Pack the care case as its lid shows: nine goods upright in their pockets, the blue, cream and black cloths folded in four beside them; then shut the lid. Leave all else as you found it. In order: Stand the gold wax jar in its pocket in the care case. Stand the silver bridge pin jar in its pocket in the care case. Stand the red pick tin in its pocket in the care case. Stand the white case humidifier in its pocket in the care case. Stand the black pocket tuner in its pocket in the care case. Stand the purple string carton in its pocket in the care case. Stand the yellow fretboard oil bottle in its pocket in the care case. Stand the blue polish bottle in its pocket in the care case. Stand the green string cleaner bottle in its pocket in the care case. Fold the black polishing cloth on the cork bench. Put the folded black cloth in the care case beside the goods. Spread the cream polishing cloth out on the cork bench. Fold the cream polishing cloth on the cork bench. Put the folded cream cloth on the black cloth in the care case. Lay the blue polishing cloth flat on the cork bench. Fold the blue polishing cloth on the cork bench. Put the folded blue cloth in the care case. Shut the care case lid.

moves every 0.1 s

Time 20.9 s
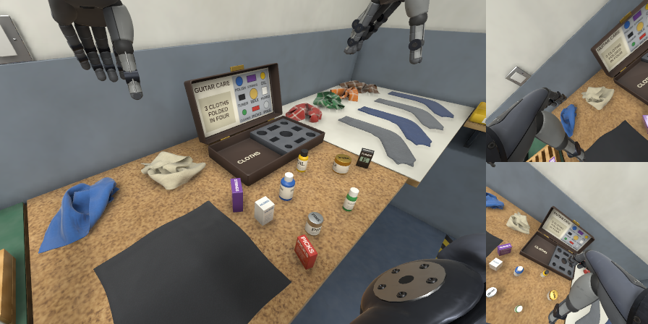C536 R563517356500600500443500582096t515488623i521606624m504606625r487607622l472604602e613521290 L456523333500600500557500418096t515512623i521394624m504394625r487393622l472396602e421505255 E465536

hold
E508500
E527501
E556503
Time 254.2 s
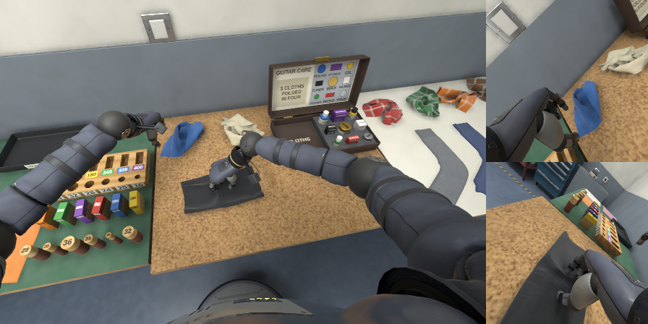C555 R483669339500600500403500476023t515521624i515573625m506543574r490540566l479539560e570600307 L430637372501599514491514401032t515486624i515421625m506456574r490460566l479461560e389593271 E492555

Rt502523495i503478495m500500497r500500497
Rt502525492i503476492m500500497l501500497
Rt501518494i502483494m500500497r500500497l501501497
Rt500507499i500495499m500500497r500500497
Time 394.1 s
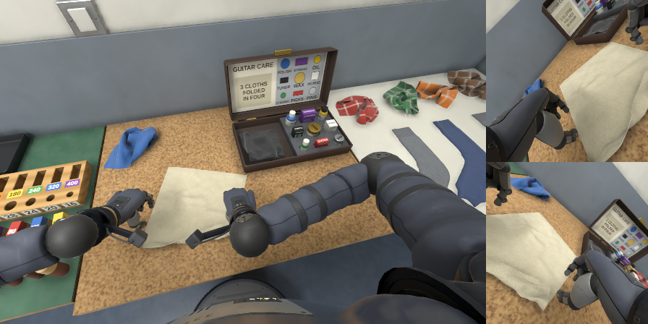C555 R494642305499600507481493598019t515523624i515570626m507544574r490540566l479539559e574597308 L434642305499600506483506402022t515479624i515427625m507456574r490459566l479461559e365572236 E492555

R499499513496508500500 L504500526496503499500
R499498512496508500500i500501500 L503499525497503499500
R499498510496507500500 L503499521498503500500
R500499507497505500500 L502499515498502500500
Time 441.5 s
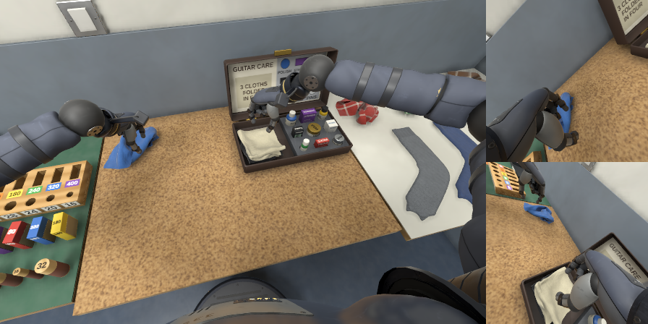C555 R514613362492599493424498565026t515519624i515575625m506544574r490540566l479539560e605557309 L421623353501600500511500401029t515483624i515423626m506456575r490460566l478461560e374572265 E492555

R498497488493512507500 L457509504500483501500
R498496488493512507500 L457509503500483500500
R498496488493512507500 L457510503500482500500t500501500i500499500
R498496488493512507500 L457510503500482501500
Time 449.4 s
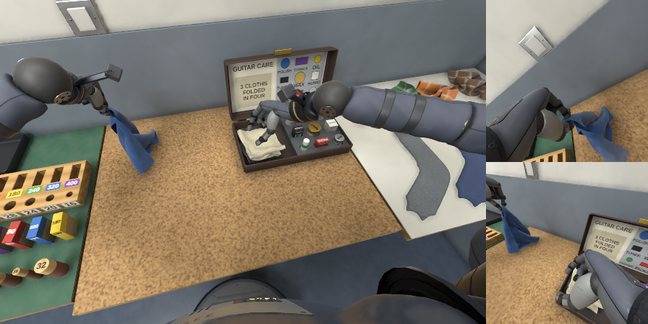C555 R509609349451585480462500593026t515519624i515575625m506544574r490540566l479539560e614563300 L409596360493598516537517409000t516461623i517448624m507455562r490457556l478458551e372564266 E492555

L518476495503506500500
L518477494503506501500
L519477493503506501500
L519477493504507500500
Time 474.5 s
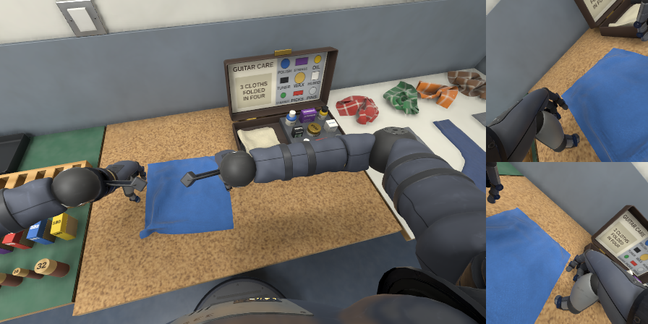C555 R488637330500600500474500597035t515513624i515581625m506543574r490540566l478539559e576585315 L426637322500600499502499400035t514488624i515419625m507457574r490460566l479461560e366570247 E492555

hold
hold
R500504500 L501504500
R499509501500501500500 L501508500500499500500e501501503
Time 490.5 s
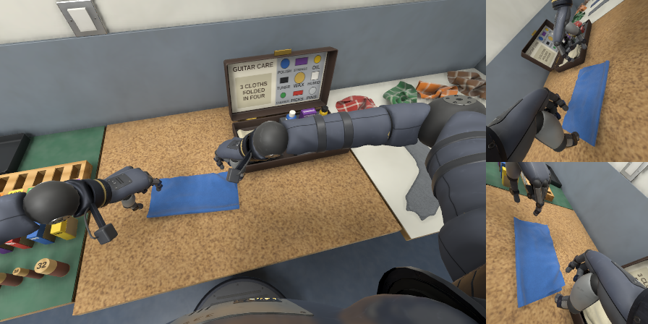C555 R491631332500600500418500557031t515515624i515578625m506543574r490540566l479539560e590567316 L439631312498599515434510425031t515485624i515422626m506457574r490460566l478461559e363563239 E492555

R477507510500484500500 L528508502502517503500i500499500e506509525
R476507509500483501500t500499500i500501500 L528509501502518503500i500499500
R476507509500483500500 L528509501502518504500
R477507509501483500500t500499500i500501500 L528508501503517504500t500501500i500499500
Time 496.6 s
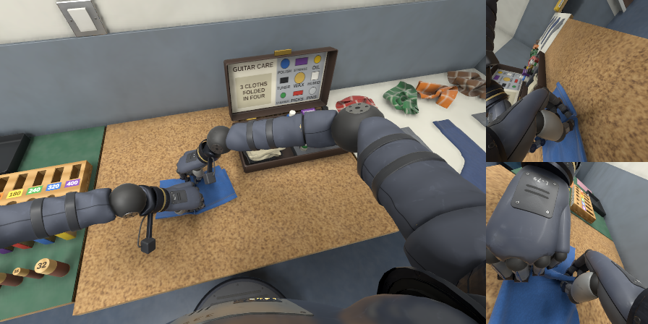C555 R461653337500600500400500506000t516541622i517556624m507544565r491540558l479540553e557576321 L463653313497597524404504471000t517460622i518445623m507456569r490460561l479460555e375578263 E492555

Rt504525487i505475487 Lt500490497i500509497m500500497r500500497l500500498
Rt503526487i504474487m500501498l500501499 Lt501487495i501513495m500500497r500500497l500500498
Rr500501499l500501499 Lt501490497i501509497m500500497l500499498
Rm500501499 Lt501489496i502511496m500500497r500499498l500499498
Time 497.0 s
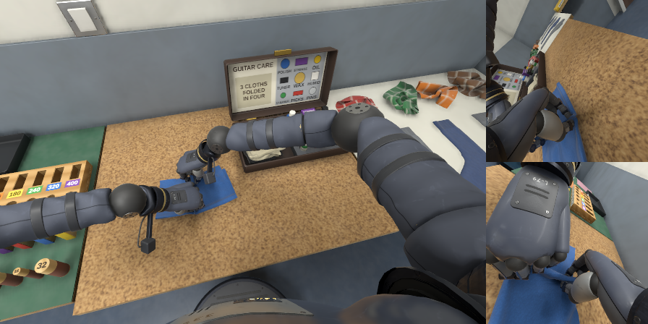C555 R461653337500600500400500506000t515541622i516556624m507545563r490541557l478542551e557576321 L464653313497597524404504471000t516460623i516445623m507456565r491460558l479460553e375578263 E492555

Rt504527487r500501499 Lt501490497i502509497
Rr500502499 Lt501486495i502512495m500499498l500499499
Ri505473486 Lt502483493i503516493r499499499l500499499
Lt502480491i503519491
Rt504527486 Lt502477489i503522489r499499499
Lt502474487i503525487r500498499
Lt503472486i504526486
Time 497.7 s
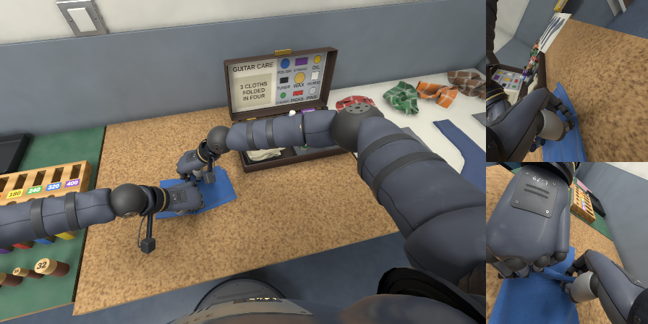C555 R461653337500600501400500506000t515541622i517556624m507545563r490543556l478542551e557576321 L463653313497597524404504471000t516460623i516445624m507455563r490457556l478458551e375578263 E492555

hold
R500501500
R500499500 L500499501
R500497500 L500496501i506527486
R500493500 L500493500t503476489i505524489
R500490500 L500490500t502483493i503516493m500499499r500499499l500499499
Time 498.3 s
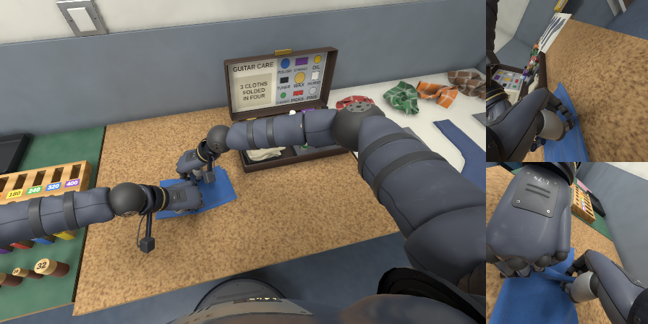C555 R461652337500600500400500506000t515541622i517556624m507545563r490543556l478542551e557575321 L463652313497597524404504471000t516460623i516445624m507455563r490457556l478458551e375577263 E492555

R500489500 L500489500t501488496i502511496
R500489500 L500489500
R500489500e501491502 L500490500e498492502
R500490500e502492502 L500490500
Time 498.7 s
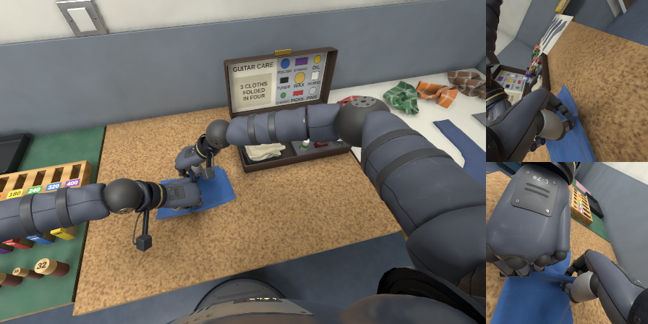C555 R461647337500600500400500506000t515541622i517556624m507545563r490543556l478542551e558572322 L463647313497597524404504471000t515460623i516445624m507454562r490456555l478457550e374575263 E492555

R500492500e500494502 L500492500l500501501
R500495499 L500495500
L501497500
R500499500
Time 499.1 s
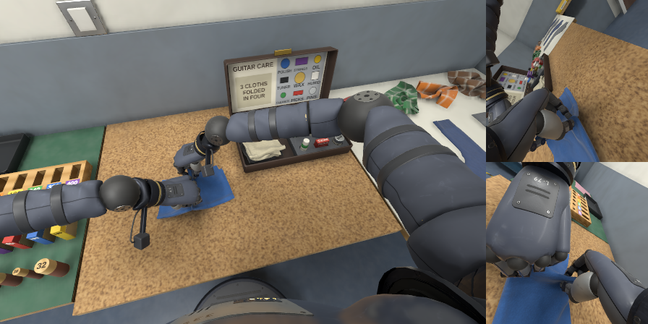C555 R461644337500600500400500506000t515541622i517556624m507545563r490543556l478542551e558570323 L463645313497597524404504471000t515460624i516445624m507454562r490456555l478458551e373573263 E492555

hold
hold
R500496500 L500497500
R500492500 L500492500
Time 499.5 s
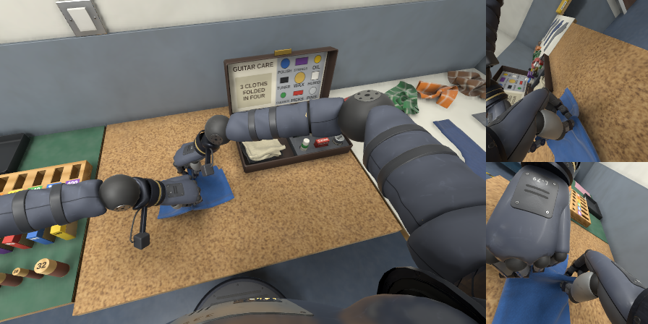C555 R461643337500600500400500506000t515541622i517556624m507545563r490543556l478542551e558570323 L464644313497597524404504471000t515460624i516445624m507454562r490456555l478458551e373573263 E492555

R500487500 L500487500
R500485499 L500484500
R500483500 L500483499
R500482500 L500483500
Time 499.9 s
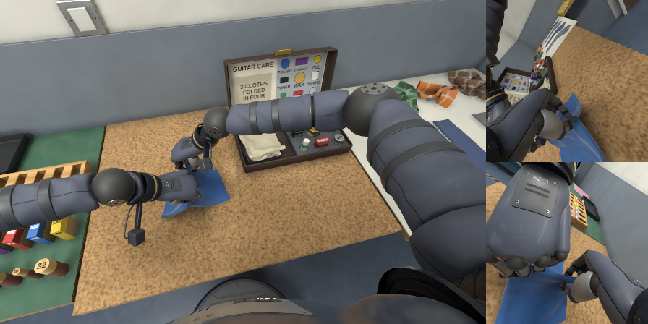C555 R461637337500600501400500506000t515541622i517556624m507545563r490543556l478542551e559567324 L463637313497597524404504471000t515460624i516445624m507454562r490456555l478458551e372570263 E492555

R501482500 L500483500
R501483500 L500482500
R500482500e501487502 L500483499
R499482499 L500483500
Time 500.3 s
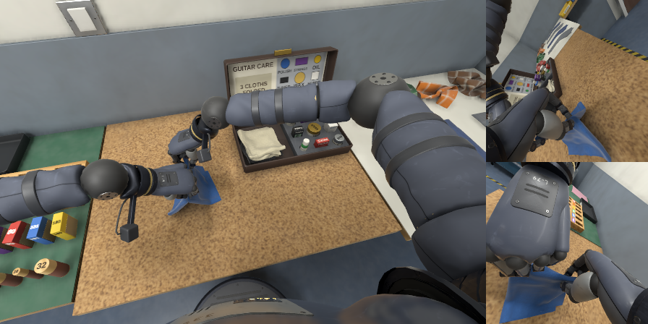C555 R461630337500600501400500506000t515541622i517556624m507545563r490543556l478542551e561562324 L463630313497597524404504471000t515460624i516445624m507454562r490456555l478458551e371566263 E492555

R500483500 L500483500
R500483500 L500482500
R500482500 L500482500
R500482500 L500483500
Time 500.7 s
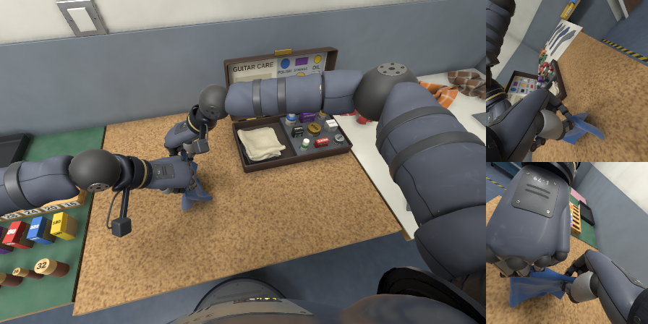C555 R461622337500600501400500506000t515541622i517556624m507545563r490543556l478542551e561558325 L463622313497597524404504471000t515460624i516445624m507454562r490456555l478458551e371563262 E492555

R500483500 L500483499
R500483500 L500482500
R500482500 L500483500
R500483500 L501484500
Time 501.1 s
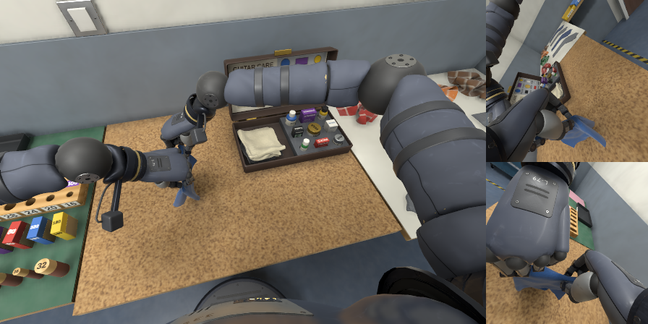C555 R461614337500600501400500506000t515541622i517556624m507545563r490543556l478542551e562555325 L463615313497597524404504471000t515460624i516445624m507454562r490456555l478458551e370560262 E492555

R500486500e502491500 L501486500
R500490500e502492500 L500490500
R500495500e501495500 L500495500
hold
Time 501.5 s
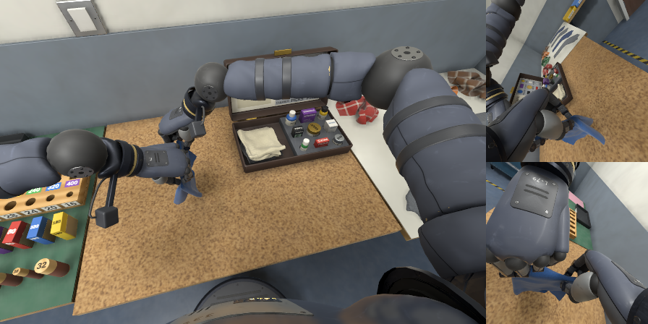C555 R461611337500600501400500506000t515541622i517556624m507545563r490543556l478542551e562552325 L463611313497597524404504471000t515460624i516445624m507454562r490456555l478458551e370558262 E492555

L500499500
hold
hold
hold
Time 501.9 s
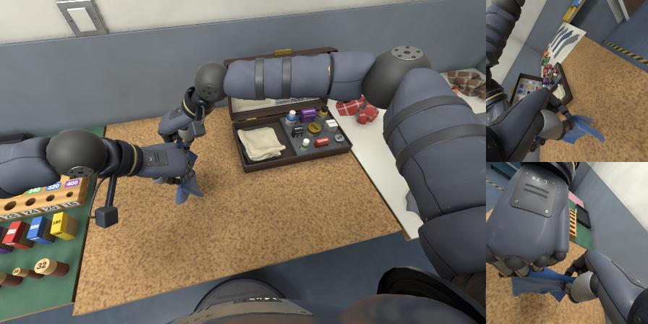C555 R461611337500600500400500506000t515541622i517556624m507545563r490543556l478542551e562552325 L463611313497597524404504471000t515460624i516445624m507454562r490456555l478458551e370558262 E492555

R503499503 L503498504
R506498508500499500500 L506496509500499500500e505497511
R509497514 L510494514e507495516
R512497517 L512493517500499500500
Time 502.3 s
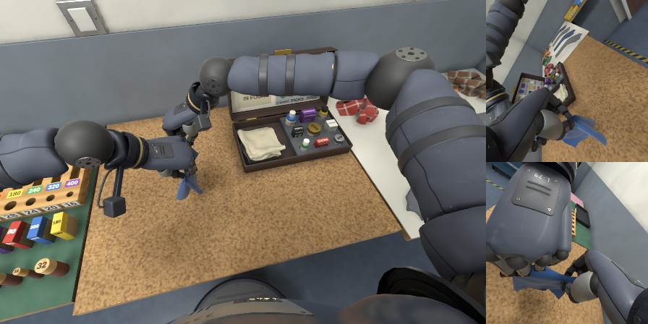C555 R463610341500600500400500505000t515541622i517556624m507545563r490543556l478542551e564552325 L466609318497597524405504470000t515460624i516445624m507454562r490456555l478458551e372557266 E492555

R513496518 L513492519500499500500
R512496519 L513492519
R512496518 L513492519500499500500
R512496518 L513492519500498500500
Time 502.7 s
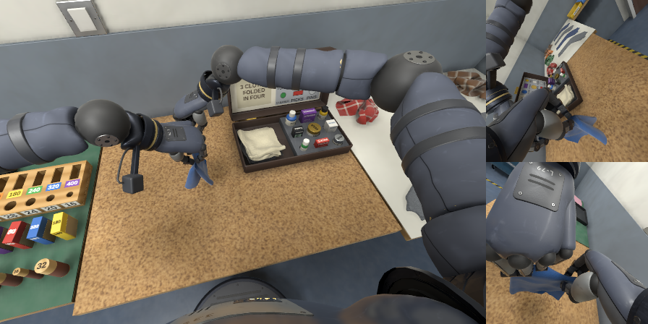C555 R469608349500600500400500505000t515541622i517556624m507545563r490543556l478542551e567553325 L472606326497597523405504469000t515460624i516445624m507454562r490456555l478458551e377556275 E492555

R512496519500499500500 L513491519
R513496518 L514491519501499500500
R512496518 L513492519501499500500
R512496518 L513492518
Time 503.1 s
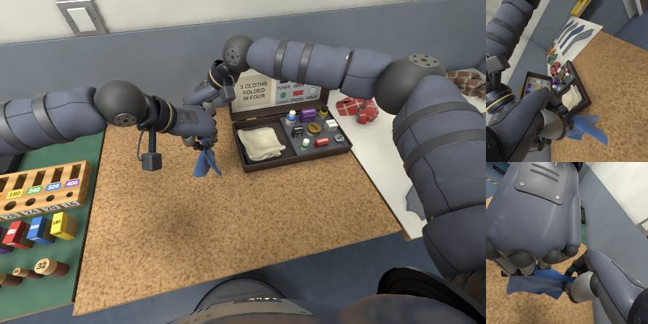C555 R474607357500600500400500504000t515541622i517556624m507545563r490543556l478542551e569554324 L477603334496597524406504467000t515460624i517445624m507454562r490456555l478458551e383555282 E492555

R513496518 L513493518500499500500
R514497518e504499499 L515494518500498500500
R516498517e505500499 L517496518
R517499516e504500500 L518498517501499500500
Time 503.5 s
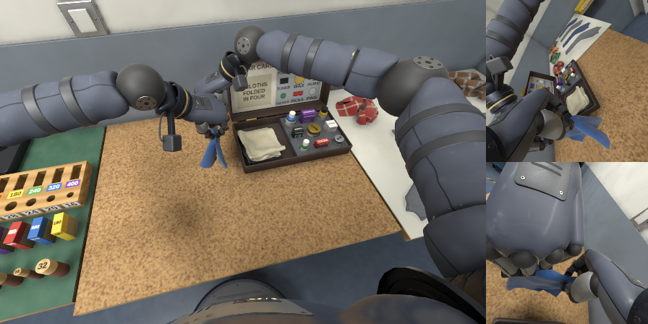C555 R480606364500600500400500504000t515541622i517556624m507545563r490543556l478542551e571555324 L484601342496597523406504465000t515460624i517445624m507454562r490456555l478458551e390554289 E492555

R517499516500499500500e503501500 L518499516501499500500
R517498516e503501500 L517498516
R517499516e504501499 L517498516500499500500e519496514
R517499516 L518499516500498500500
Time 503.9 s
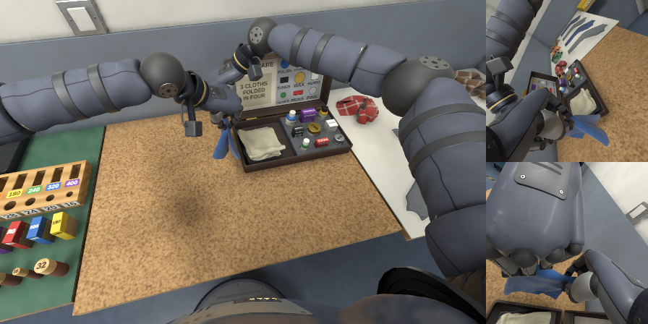C555 R487605371500600500400500503000t515541622i517556624m507545563r490543556l478542551e572555323 L492600348495597523407504464000t515460624i517445624m507454562r490456555l478458551e398553296 E492555

R517498516 L519498517
R517500516 L518499516
R517499516 L518498515500499500500
R518499514 L519498514
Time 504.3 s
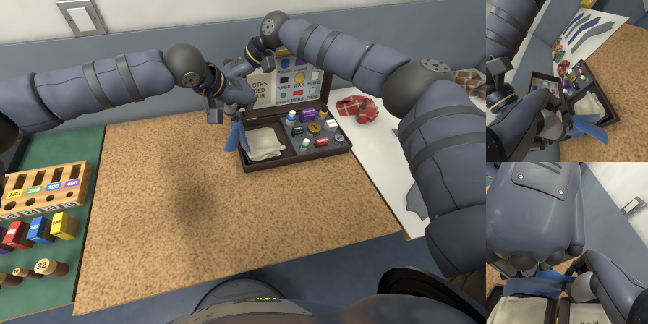C555 R495605378500600500400500503000t515541622i517556624m507545563r490543556l478542551e573556323 L500599355495597523408504462000t515460624i517445624m507454562r490456555l478458551e407553301 E492555

R520499511 L521499511
R523499508 L523500508
R524499506 L524500506
R524500506 L524499506
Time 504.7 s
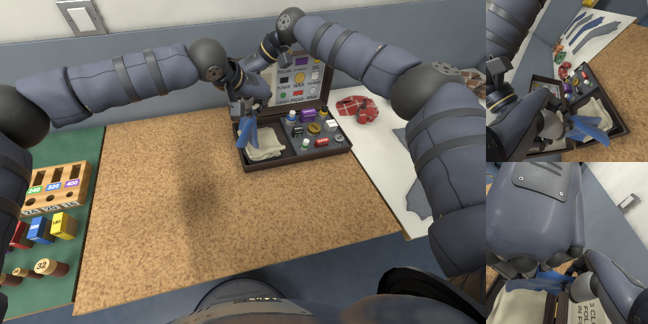C555 R504605381500600500400500503000t515541622i517556624m507545563r490543556l478542551e577556322 L509599359494597523408504462000t515460624i517445624m507454562r490456555l478458551e416553305 E492555

R523500506e510498497 L523499506e521497508
R523500506e510497497 L523500506e521498507
R523500506e509499497 L523500506e522498507
R524500506e509501497 L524500506
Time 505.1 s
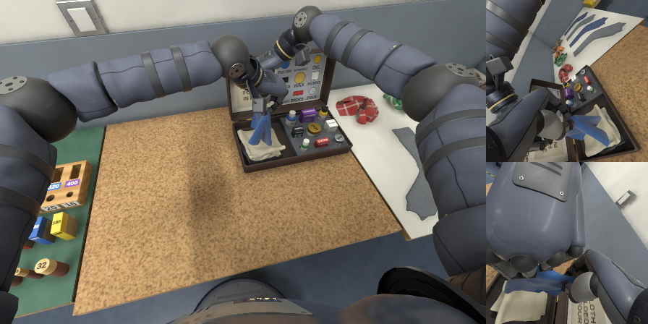C555 R514605384500600500400500503000t515541622i517556624m507545563r490543556l478542551e581556321 L519599362494597523408504462000t515460624i517445624m507454562r490456555l478458551e426553308 E492555

R524500506e507500499 L524499506
R523500506 L523500506
R518499505 L518499505
R513499503 L513500503
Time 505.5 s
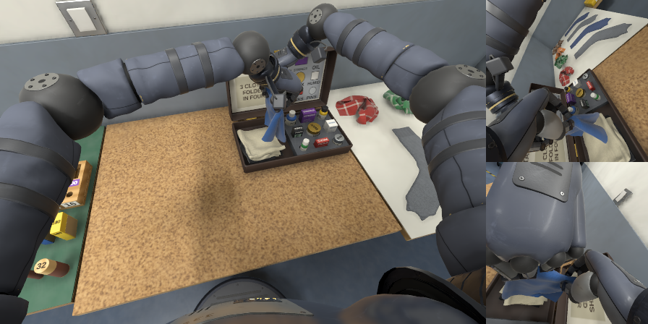C555 R523605386500600500400500503000t515541622i517556624m507545563r490543556l478542551e584556320 L528599364494597523408504462000t515460624i517445624m507454562r490456555l478458551e435553309 E492555

R507500502 L507500501
hold
hold
hold
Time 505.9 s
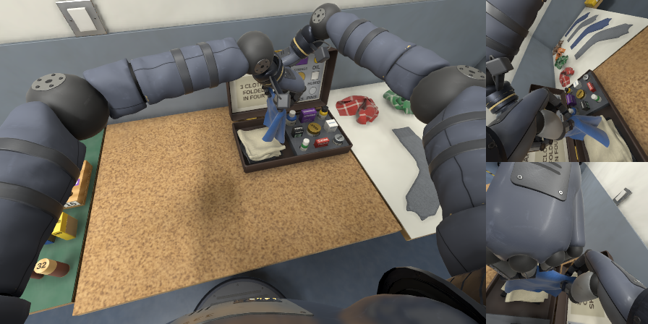C555 R524605387500600500400500503000t515541622i517556624m507545563r490543556l478542551e585556320 L529599364495597523408504462000t515460624i517445624m507454562r490456555l478458551e438553310 E492555

hold
hold
R496500498 L496499499
R491500497 L491499498
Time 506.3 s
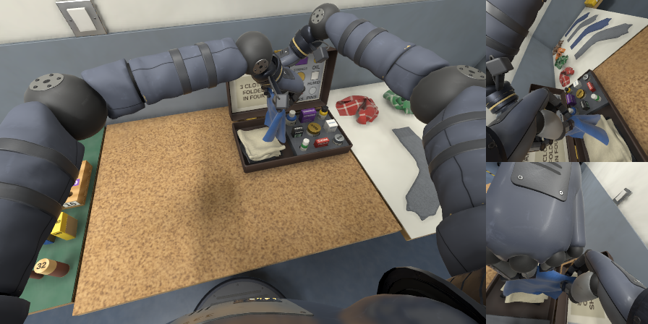C555 R523605386500600500400500503000t515541622i517556624m507545563r490543556l478542551e584556320 L528599364495597523408504462000t515460624i517445624m507454562r490456555l478458551e437553310 E492555

R485500496 L485500496
R482500495 L481500495
R480500494 L480500494
R480500494 L480500494
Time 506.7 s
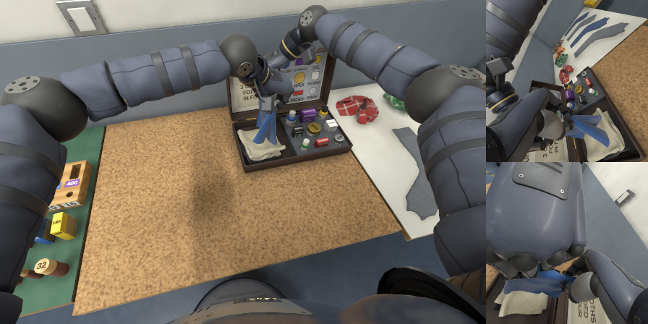C555 R516605384500600500400500503000t515541622i517556624m507545563r490543556l478542551e582557321 L521599362495597524408504462000t515460624i517445624m507454562r490456555l478458551e430553309 E492555

R480500494 L480500494
R481500494e493497503 L480500494e481497495
R480500494e492496503 L481500494e481497495
R480499494 L480500494e480497494
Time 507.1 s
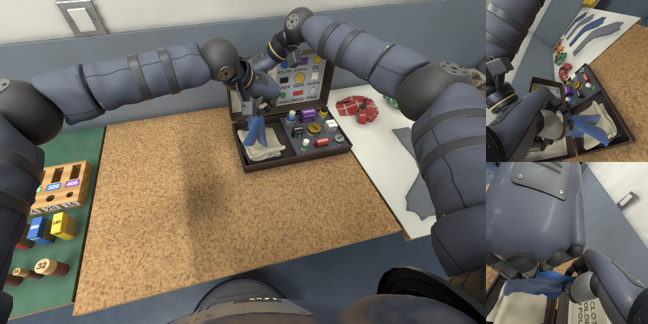C555 R507605382500600500400500503000t515541622i517556624m507545563r490543556l478542551e579556322 L512600360495597524408504462000t515460624i517445624m507454562r490456555l478458551e421553307 E492555

R481500494 L480500495e482501494
R481500494 L481500495e481501493
R481500494 L481500494
R481500494 L480501494
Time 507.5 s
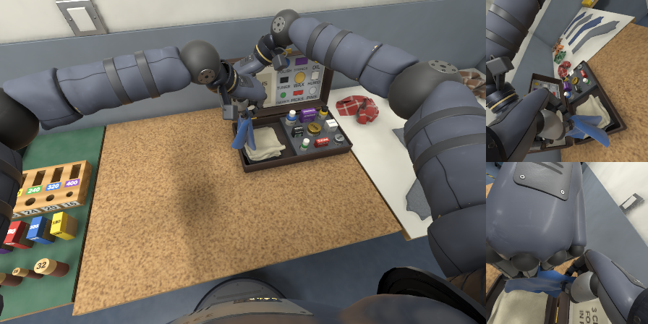C555 R500605380501600500400501503000t515541622i517556624m507545563r490543556l478542551e576556323 L505600357495597523408504462000t515460624i517445624m507454562r490456555l478458551e413553304 E492555

R480498495 L480499495
R480500494 L481500494
R481501494 L481500494
R481501494 L481501494
